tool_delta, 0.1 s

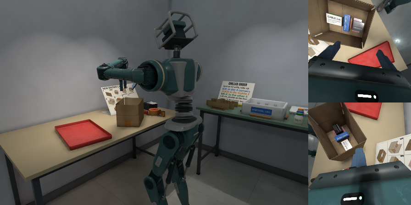R -205 279 1713, -44 74 -50, -88 -23 42, 0. L -244 235 1441, 0 100 0, -8 0 -100, 110. Base. Camera 552, 0 24 97, 100 0 0

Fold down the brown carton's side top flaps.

R484494519500500500500 L500500524 B500500500
